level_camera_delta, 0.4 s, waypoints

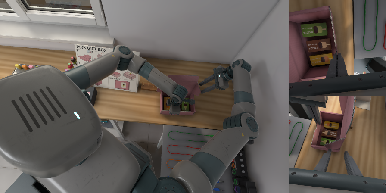R 358 905 487, -49 87 2, 4 0 100, 46. L 171 996 364, 0 100 0, -4 0 -100, 2. Base. Camera 1056, 0 90 43, 100 0 0

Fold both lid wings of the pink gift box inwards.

R459503502501500514500 L500500501500500500498 B500500500
